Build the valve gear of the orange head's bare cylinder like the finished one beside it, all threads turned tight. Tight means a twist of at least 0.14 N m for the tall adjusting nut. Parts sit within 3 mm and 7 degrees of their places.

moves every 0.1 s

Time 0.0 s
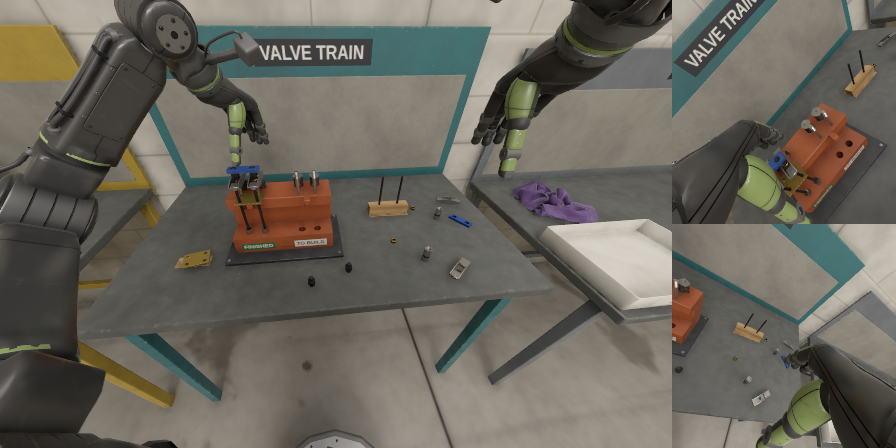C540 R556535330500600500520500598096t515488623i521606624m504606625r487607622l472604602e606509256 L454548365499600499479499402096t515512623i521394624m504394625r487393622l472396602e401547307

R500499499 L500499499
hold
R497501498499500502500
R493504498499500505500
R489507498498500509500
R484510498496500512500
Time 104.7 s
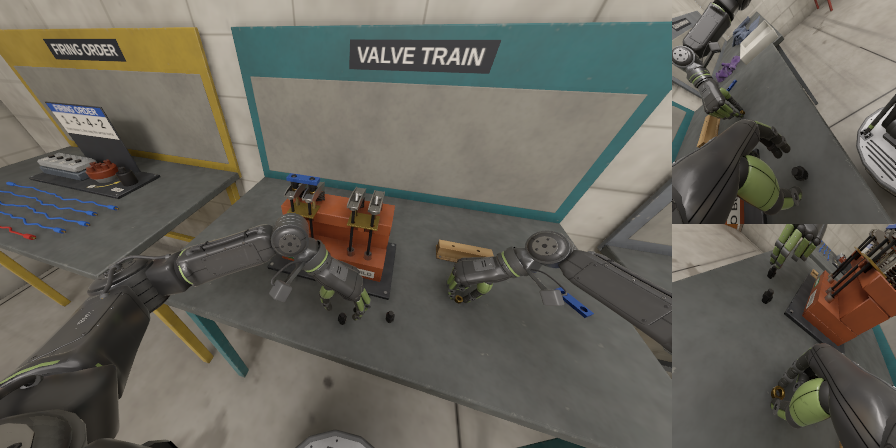C540 R578632328501600498404501528005t515532624i516562626m506544574r490540566l478539559e622576253 L502621314499600500403499523047t515484625i523422626m507422625r490460566l478461559e408587306

R500496498t502513496i502487496
R500489499m500500497r500500497l501501497
R498482500501501500500t501513496m500500497r500500497
R490473503500507500500t501512496m500500497r500500497l501500498
R481465507500514500500m500500497r500500497l500500498
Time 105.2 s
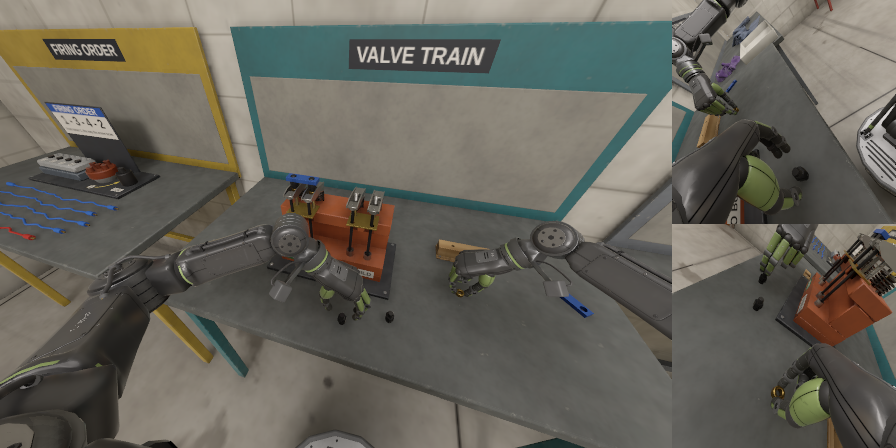C540 R576623329501600498406502535004t515533624i516561626m506544569r490540561l479540556e623573253 L502621314499600500403499523047t515484625i523422626m507422625r490460566l478461559e408587305

R474459512500519500500
R470457513500522500500m500500497r500500497l500500498e498481511
R468456513501523500500e496480514
R468456513501523501500m500500497r500501498l500501498e494480516
R469456513500524501500
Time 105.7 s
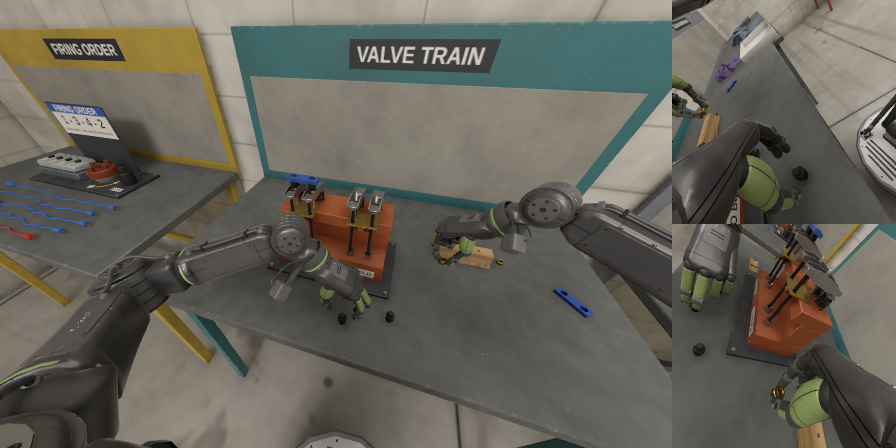C540 R560601337502600499429502570004t515533624i516561626m507544565r491540558l479540553e621564259 L502621314499600500403499523047t515484625i523422626m507422625r490460566l478461559e408587305

R469456513500524501500m500500497r499501499l500501498
R469456513500523501500
R469457513500523500500m500501498r499501499l500501499
R468458513500524500500
R467460514500524500500
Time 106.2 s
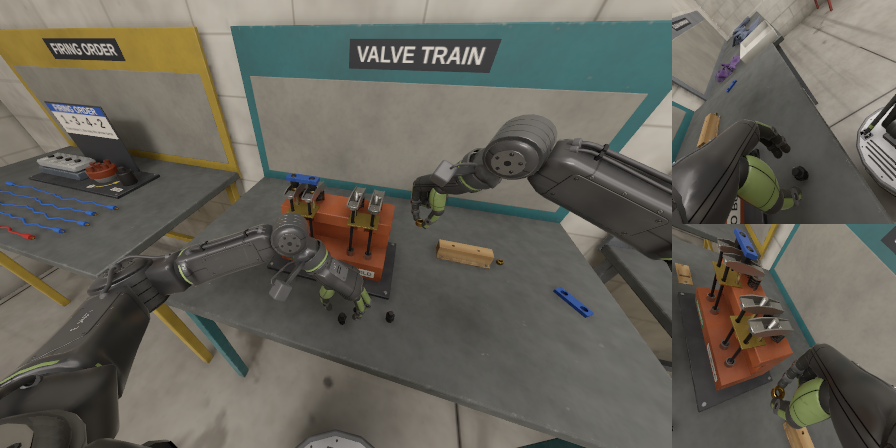C540 R544578345502600499466502594005t515533624i516561626m507545563r490541557l478542551e611550274 L502620314499600500403499523047t515484625i523422626m507422625r490460566l478461559e408587305

R465465515500523501500t502512497r500502499
R462470516500523501500e457470529
R459476518500524500500e450471528
R457480519500523500500e443474526
R456485520500523500500
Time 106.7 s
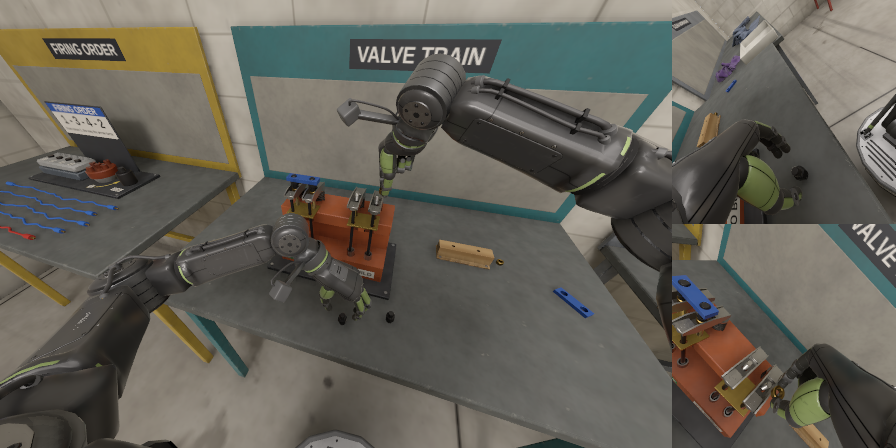C540 R523565355501600498509502600005t516533624i516561626m507545562r490543556l478542551e587536289 L502621314499600500403499523047t515484625i523422626m507422625r490460566l478461559e408587305

R458488519501522500500
R469498513501516500500
R482507507501509500500
R494511503501504500500
R500509500
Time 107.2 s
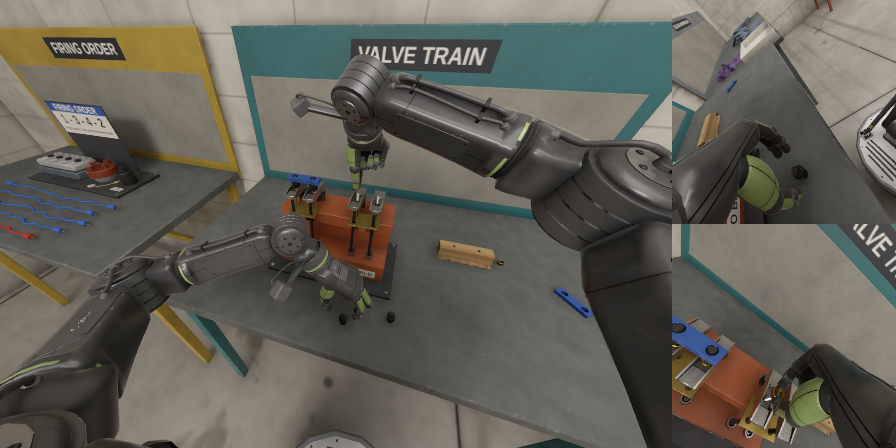C540 R511566361502600499530500595005t516533624i516561626m507545562r490543556l478542551e567533294 L502621314499600500403499523047t515484625i523422626m507422625r490460566l478461559e409587305

R502505498
R501501498
hold
hold
hold
hold
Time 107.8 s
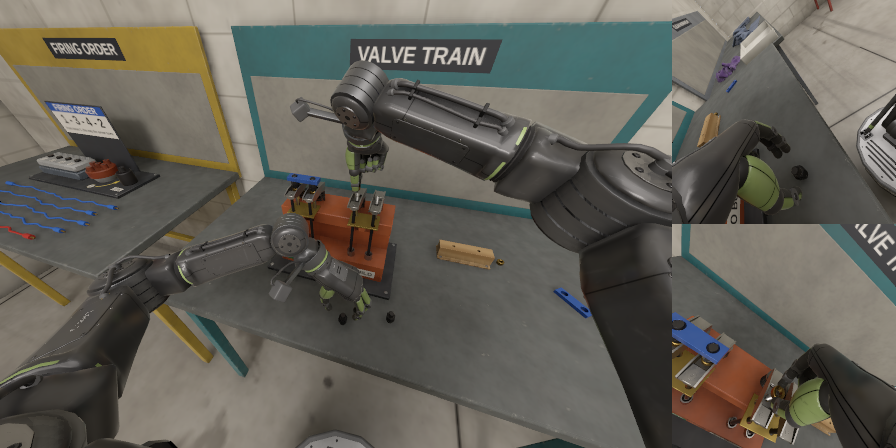C540 R511567361502600499530500596005t516533624i516561626m507545562r490543556l478542551e567534295 L502621314499600500403499523047t515484625i523422626m507422625r490460566l478461559e409587305

R503499498
hold
R502499498
hold
hold
R501501499499500500500
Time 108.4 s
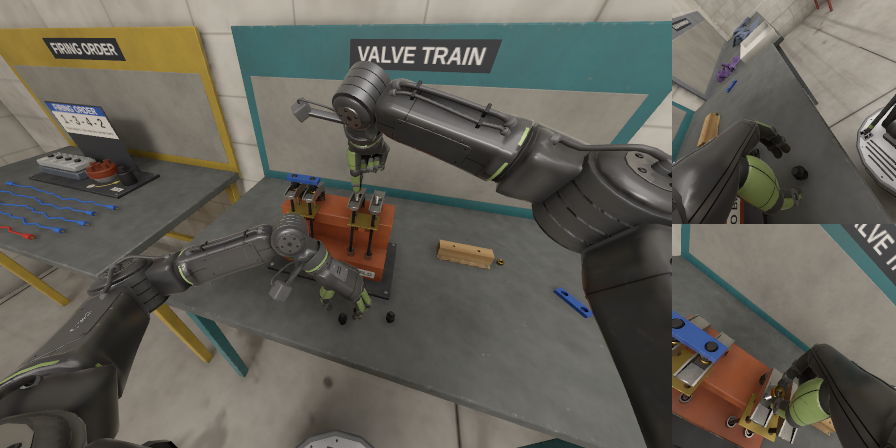C540 R512567360502600499530500596005t516533624i516561626m507545562r490543556l478542551e567534294 L502621314499600500403499523047t515484625i523422626m507422625r490460566l478461559e409587305

R501503499499500501500
R501505499
R501504499
R501504498
R501504498
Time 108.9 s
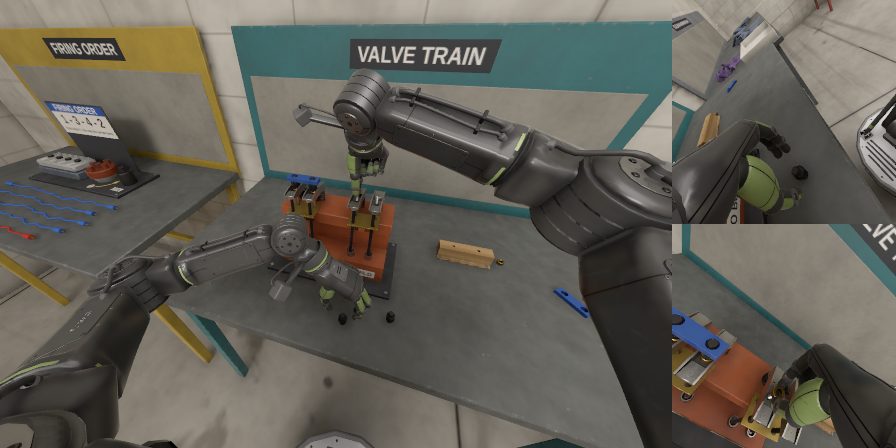C540 R512570361501600499530501596005t516533624i516561626m507545562r490543556l478542551e568535295 L502621314499600500403499523047t515484625i523422626m507422625r490460566l478461559e409587305

R501503498
hold
hold
hold
hold
R501501498
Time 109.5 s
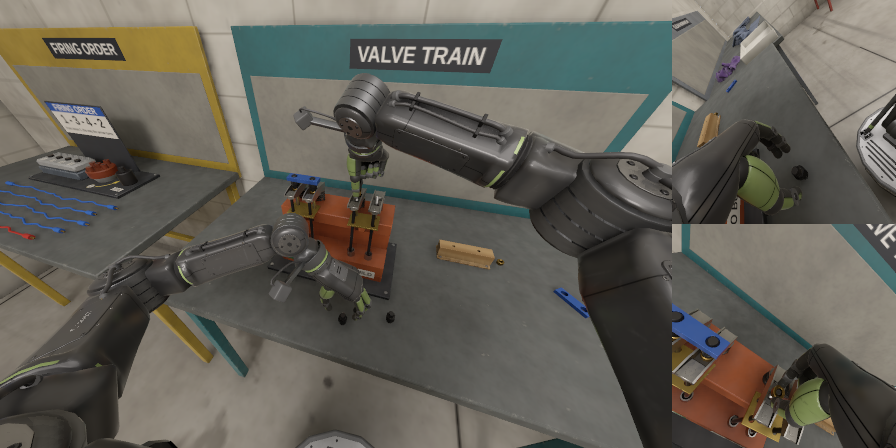C540 R512571361501600499530501596005t516534624i516562626m507545562r490543556l478542551e568536295 L502621314499600500403499523047t515484625i523422626m507422625r490460566l478461559e409587305

R501503498
R501504498
R501503498
R501503498
R501503498
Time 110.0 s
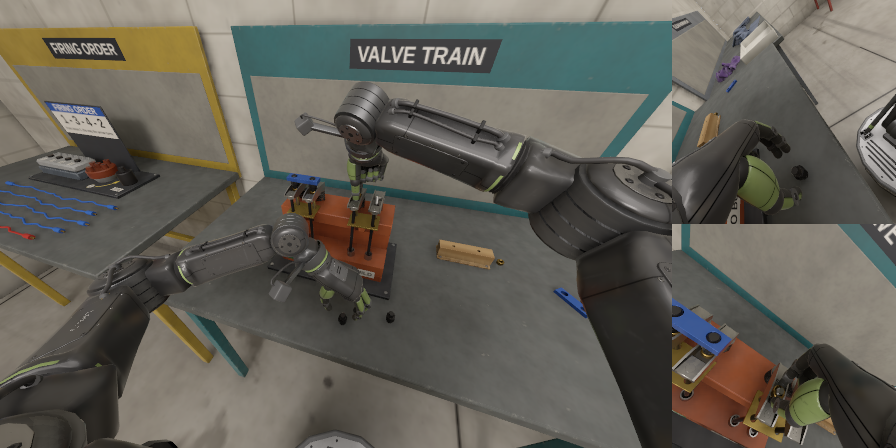C540 R512573360501600498530501596005t516534624i516562626m507545562r490543556l478542551e569537295 L502621314499600500403499523047t515484625i523422626m507422625r490460566l478461559e409587305

hold
hold
Rt501508497i501490497
R501499498t500503499i500497499
R501496498t500499500i500501500
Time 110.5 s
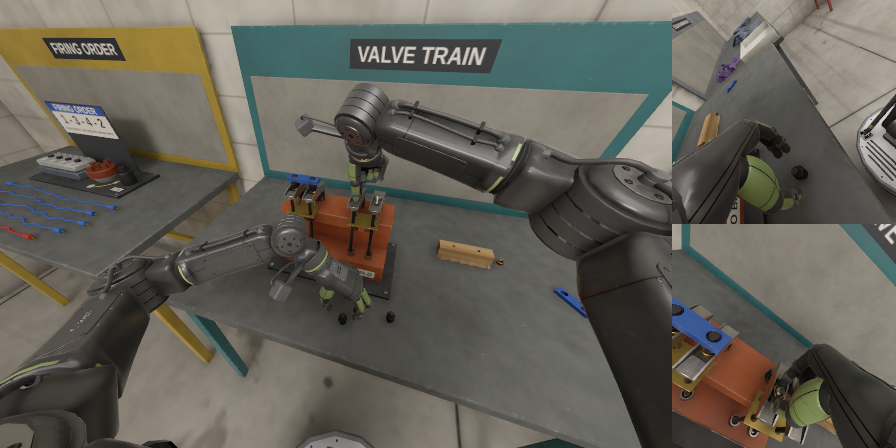C540 R512574360501600498530501596005t516534624i515563626m507545562r490543556l478542551e569537295 L502621314499600500403499523047t515484625i523422626m507422625r490460566l478461559e409587305

R501492499t500496500i500503500
R501484499t500494500i500504500
R504480499t500483500i500516499m500499505r500498503l501498502
R519486499t499485500i500513499m500499504r500497504l500499503e513494495
R536496499t499489500m500500506r500498506l501498506e529498492
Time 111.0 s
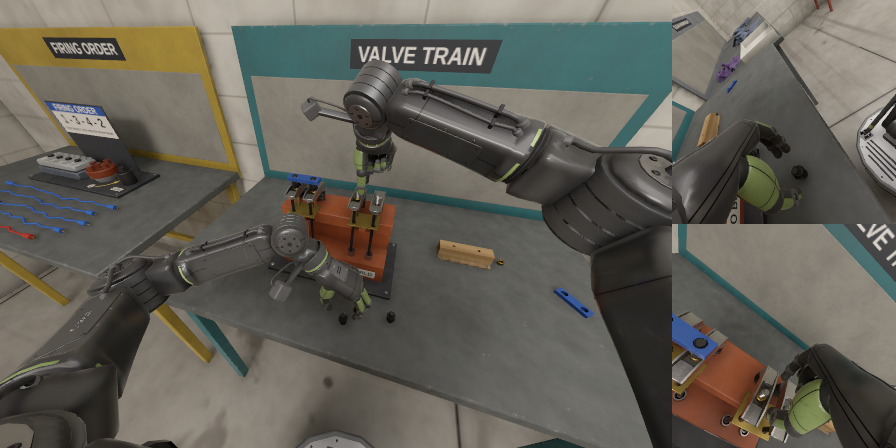C540 R518567361501600498530501596028t516518624i516577625m507544566r490541559l478540553e571534294 L502621314499600500403499523047t515484625i523422626m507422625r490460566l478461559e409587305

R549503499m500500506r500499503
R555507498t500499500m500500506r500500502l500499502
R555509498i500499500m500500505r500500502l500500502
R554510499
R552512499r500500502e535510482
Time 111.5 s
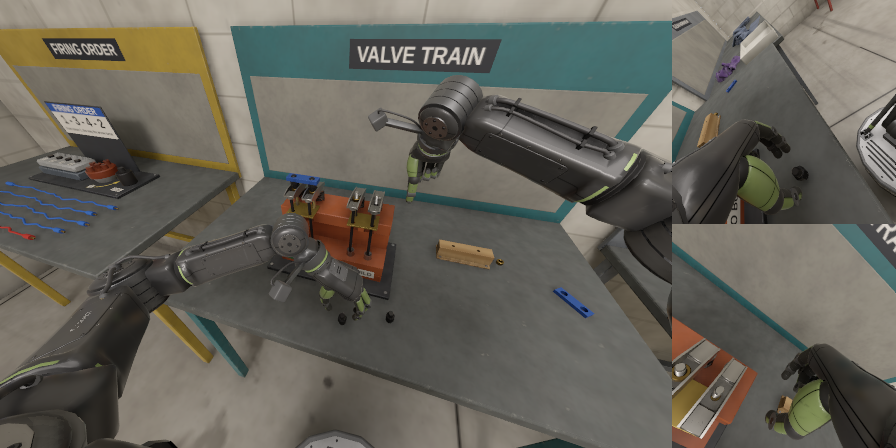C540 R545572361500600498529502596030t515516624i516577625m507544574r490540563l478539558e592539287 L502621314499600500403499523047t515484625i523422626m507422625r490460566l478461559e408587305

R551515498r500500502l501500502
R550518498r500500502
R549521499r500500502
R548525499
R546527498e522514481
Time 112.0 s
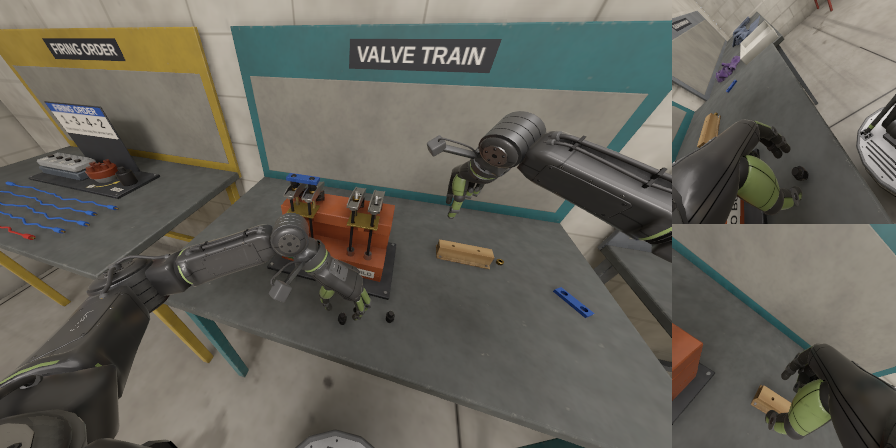C540 R572584360500600498529502596030t515516624i516577625m507544574r490540566l479539560e608547276 L502621314499600500403499523047t515484625i523422626m507422625r490460566l478461559e408587305

R546529498
R545529498
R545530499
R545530499
R545531499
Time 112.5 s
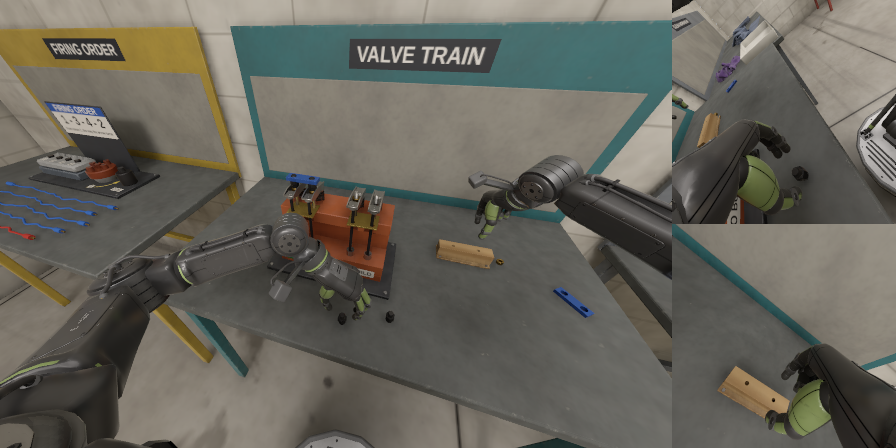C540 R596601360500600497529503596030t515516624i516577625m507544574r490540566l479539560e617556266 L502620314499600500403499523047t515484625i523422626m507422625r490460566l478461559e408587305

R544530499
R545530498e506511491
R544530498e504510494
R540531498500500499500e502510495
R533531498e499514500
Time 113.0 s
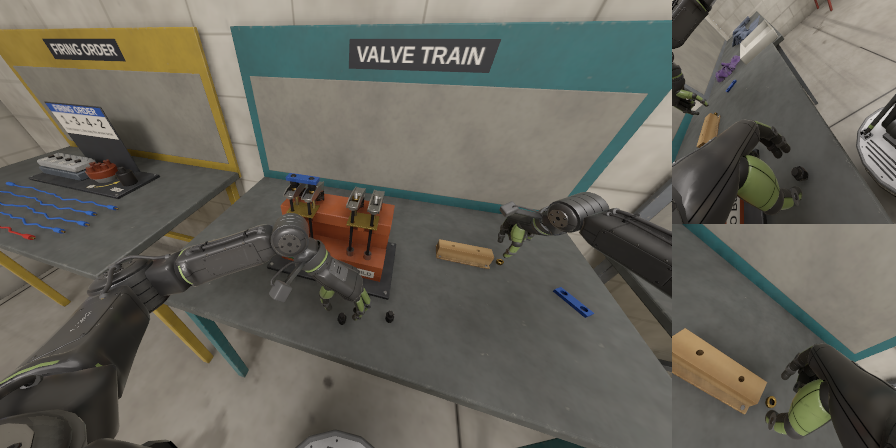C540 R620619359500600497529503596030t515516624i516577625m507544574r490540566l479539560e620562261 L502621314499600500403499523047t515484625i523422626m507422625r490460566l478461559e408587305

R520525499e498512501
R506521499
R499512499
hold
hold
hold
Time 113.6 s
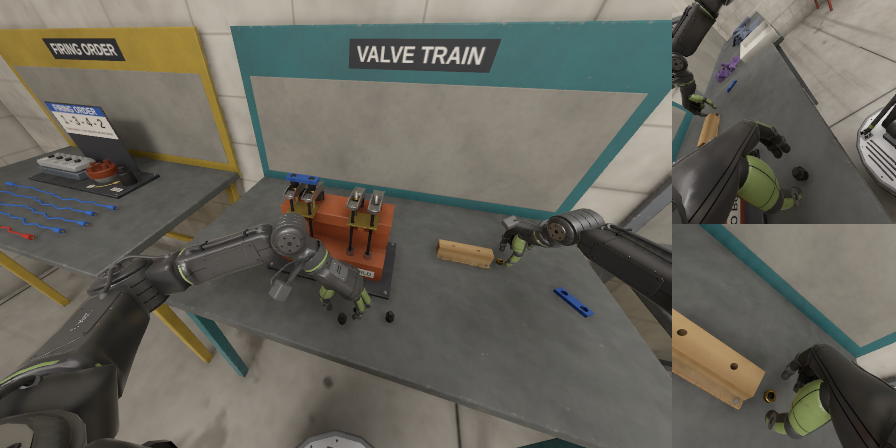C540 R623626359500600497529503596030t515516624i516577625m507544574r490540566l479539560e620566261 L502620314499600500403499523047t515484625i523422626m507422625r490460566l478461559e408587305

hold
hold
R498498499
R496498500
hold
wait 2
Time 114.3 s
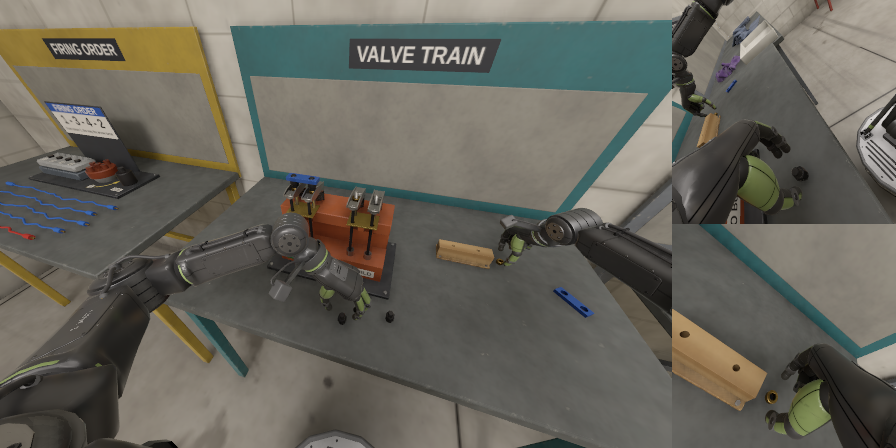C540 R623626359500600497529503596030t515516624i516577625m507544574r490540566l479539560e620566261 L502620314499600500403499523047t515484625i523422626m507422625r490460566l478461559e408587305

R500504498500501500500t500505500i500496500 L499507499500487500500t500495500i500506500m500505501
R500509498 L499514498500477500500
R499511498i500496500 L498517498500483500500t500495500i500506500m500505500
R499509499501500499500t499504500i499496500 L498516499t500495500i500506500m500506500
R499507499t499504500i499496500 L499512500t500495500i500506500m500506500
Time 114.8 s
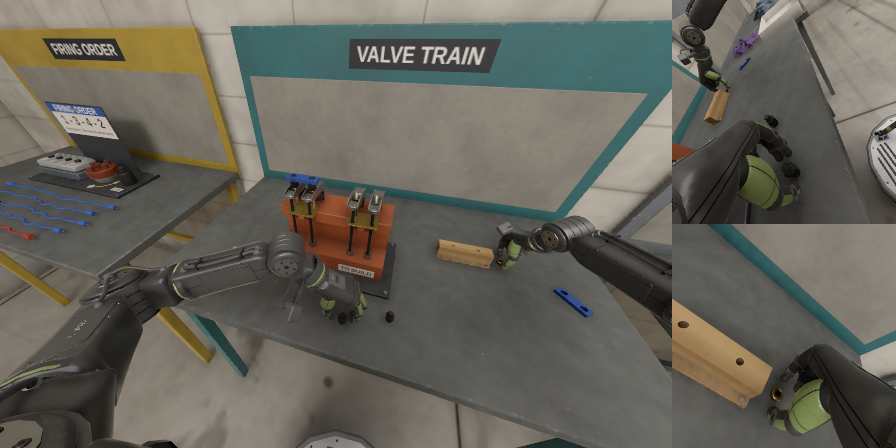C540 R623631359501600497530502595022t515521624i515572625m507544574r490540566l479539560e619568261 L502628314499600500400499501033t515478625i523430626m506429626r490460566l478461559e405590302

R499505499500500500500t500504500i500496500 L500508499t500495500i500506500m500506500
Rt500504500i500496500 L500503499t500495500i500506500m500506500
R499500499t500504500i500496500 Lt500495500i500506500m500506500
Rt500504500i500496500 Lt500495500i500507500m500506500
Rt500504500i500495500 Lt500495500i500507500m500506500
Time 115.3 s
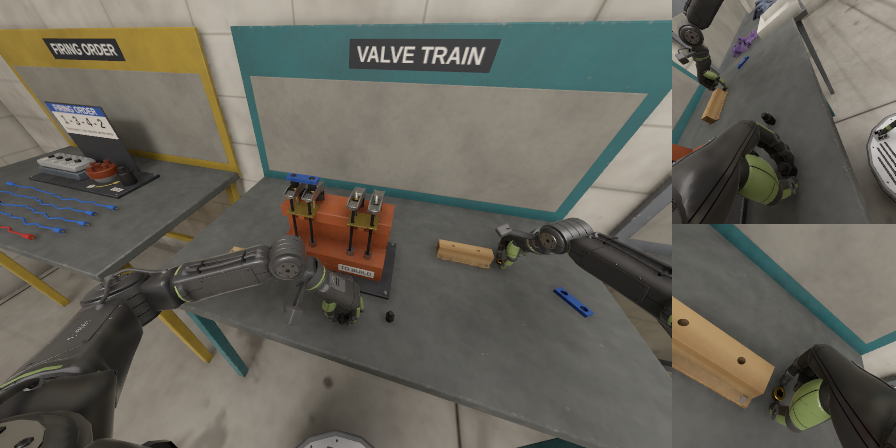C540 R623632359500600498530502595014t515527624i515568625m507544574r490540566l479539560e619569262 L502630314499600500400499501017t515471625i523440626m506438626r490460566l478461559e405591301

Rt500505500i500495500 Lt500495500i500507500m500506500
Rt500505500i501495500 Lt500498499i500503499m500502499
Rt500504500i501494500 Lt501493498i500503498m500502498
Rt500504500i501494500 Lt501488496i499504497m500504497r500500497l501500498
Rt500500499i500496500 Lt502485496i499506498m499505498
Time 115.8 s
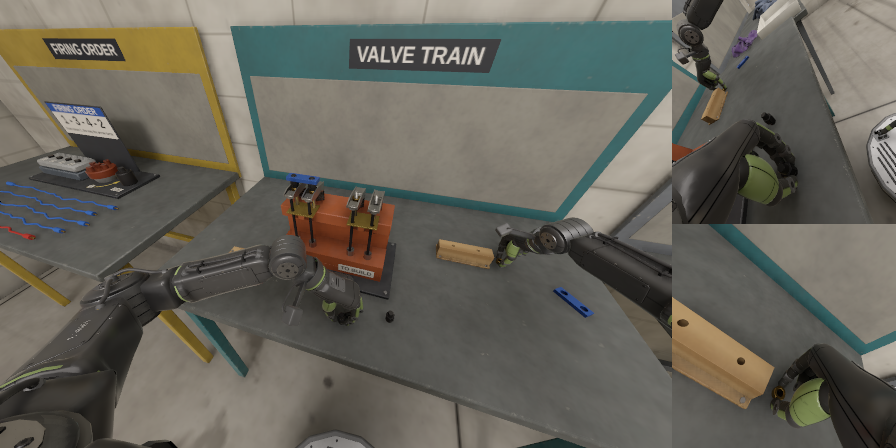C540 R623632359500600498530502595007t515532625i515563626m507544574r490540566l479539560e619569262 L502630314499600500400499501014t515470624i524441625m507440625r490460564l479461558e405591301

Rt500504498i500495498l500500499 Lt501487496r500500497l501500497
Rt500509497i501491496m500500498r500500497l500500498 L499499500r500500497
Rt501513497i502488496m500500497l500500497 L498499500i498508498r500500497l501500498
Rt501512497i502489497r500500497l501500497 Lt502489497i498508497m500506497r500500497l500500498
Rm500500497r500500497
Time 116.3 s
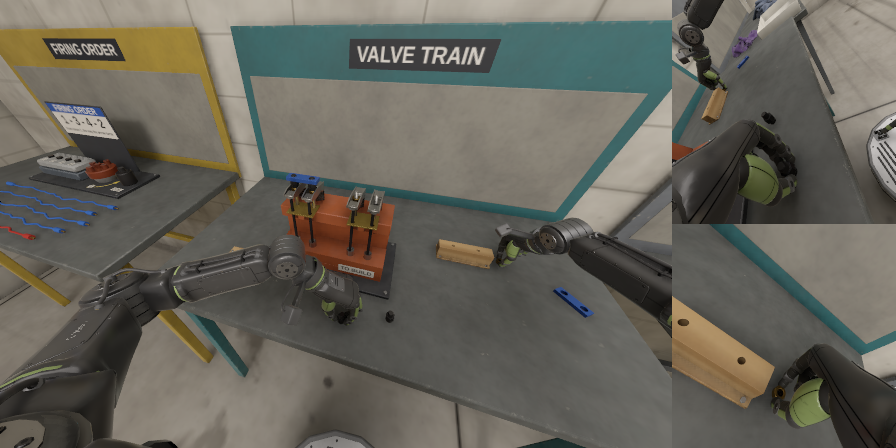C540 R623632359500600498530502595005t515533624i515562625m507544571r490540563l479539557e619569262 L501630314499600500400499501013t515469624i524442626m506440625r490460560l479461555e405591301

Rm500500497r500500497l501501498 Lr500499497l500500498
Rm500500497l500500498
R499499499t501510497m500500497r500500497l500500498 Lm500505498r500499498l500499498
R499496499m500500497l500500498
R499491499 Lr499499498l500499498
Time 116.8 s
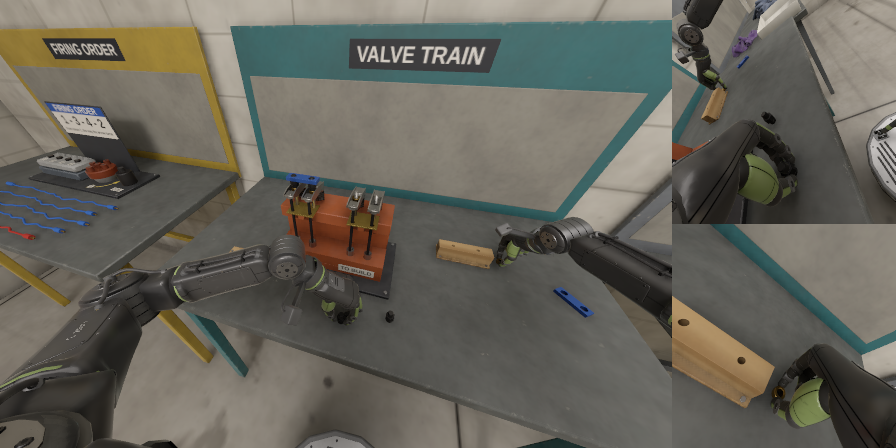C540 R623632359500600497530503595005t515533624i516562626m507544567r490540559l479540554e619569261 L501630314499600500400499501013t515469624i524442626m506441625r490459558l479460552e405591301

R499484499m500500497r500501498l500501498
R490477499
R476471499 Lr500498499l500499499
R464467499m500501498r500501499l500501499
R458466498e498485506 L499499499
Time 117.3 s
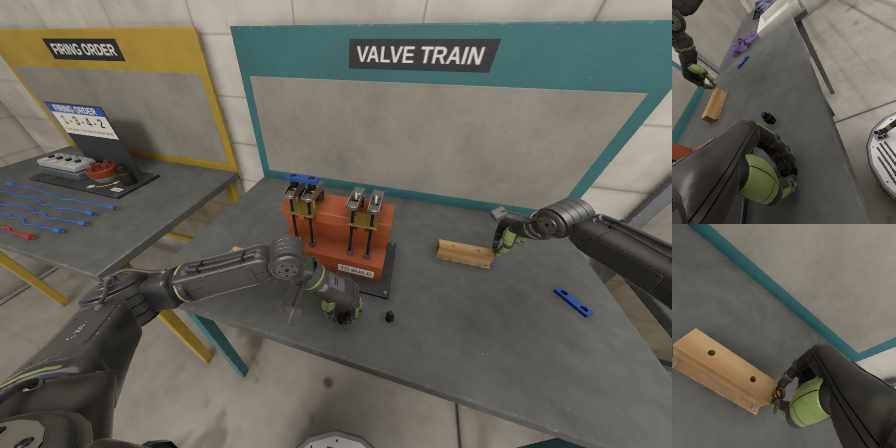C540 R612618359500600497530502595005t515533624i516562626m507545563r490541557l478541552e620564261 L501630314499600500400499501013t515469624i524442626m506441625r490457556l478459551e405591301

R455466498e496483509
R456466499r499501499
R456466498
R455465498
R455466498
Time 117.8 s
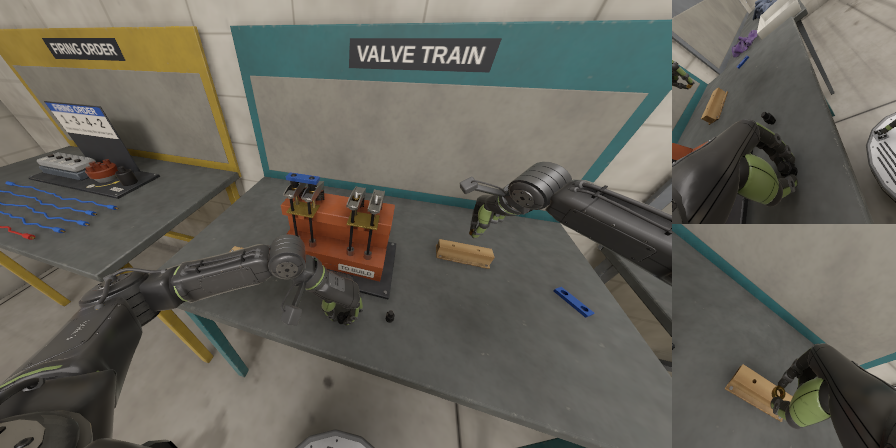C540 R588600359501600498530502595005t515533624i516562626m507545563r490542556l478542551e617556266 L501629314499600500400499501013t515469624i524442626m506441625r490457556l478459551e405591301

R455467499
R455467498
R455468498e482481518
R454468498
R454469498
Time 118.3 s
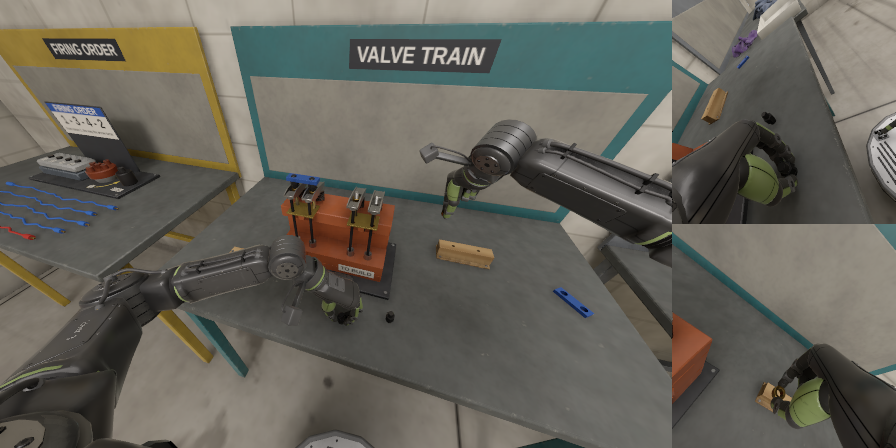C540 R564583358501600498530502595005t515533624i516562626m507545563r490542556l478542551e608547276 L501630314499600500400499501013t515469624i524442626m506441625r490457556l478459551e405591301

R453471498
R453472498
R452474497e469482518
R451474497e466481517
R451475498e464482515
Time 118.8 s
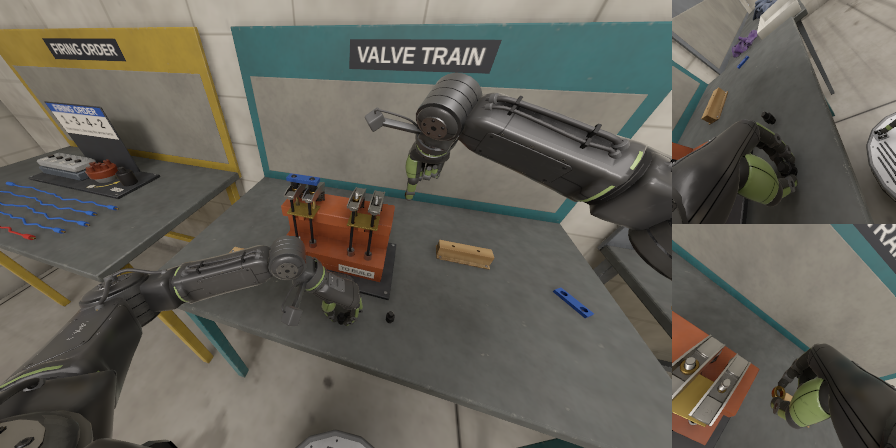C540 R539569358501600498530502595005t515533624i516562626m507545563r490542556l478542551e592538287 L502630314499600500400499501013t515469624i524442626m506441625r490457556l478459551e405591301

R452476498
R460483498
R472495498
R486505498
R496510498501500501500
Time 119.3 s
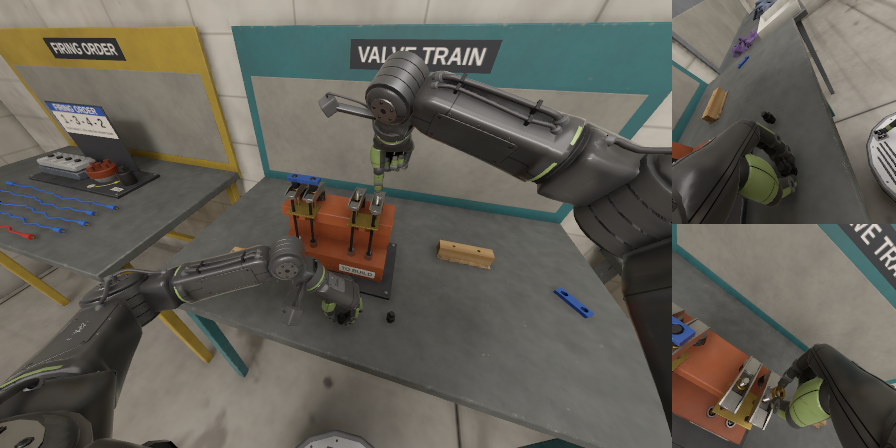C540 R523566357502600498530501595005t515533624i516562626m507545563r490542556l478542551e578533292 L502630314499600500400499501013t515469624i524442626m506441625r490457556l478459551e406591301

R501508498
R502503498
hold
hold
hold
R501499499
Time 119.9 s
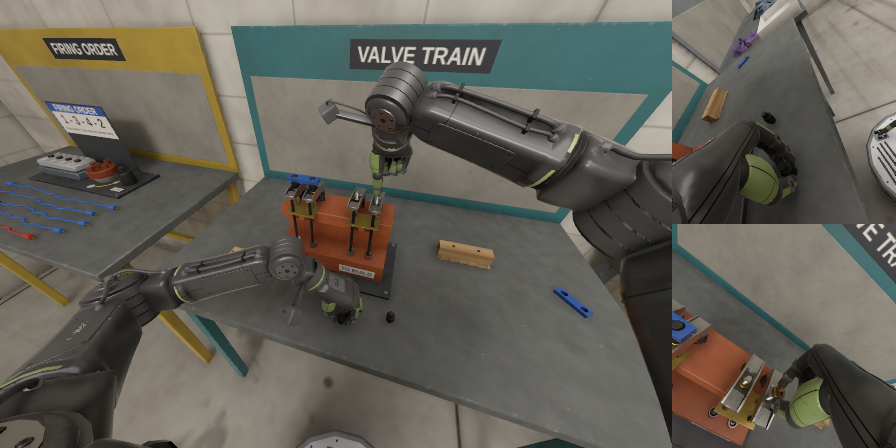C540 R523567357501600499530501595005t515533624i516562626m507545563r490542556l478542551e578535292 L502630314499600500400499501013t515469624i524442626m506441625r490457556l478459551e406591301

R503499499
hold
hold
Li498508497m500504499
hold
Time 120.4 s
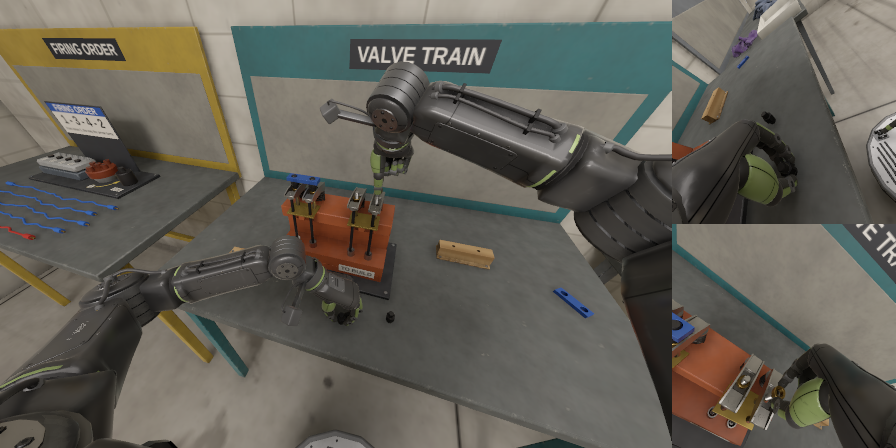C540 R523567357501600499530501595005t515533624i516562626m507545563r490542556l478542551e578535292 L502630314499600500400499501013t515469624i524442626m506440625r490457556l478459551e405591301

hold
R500500498
R500502498
R500504498
R501504498
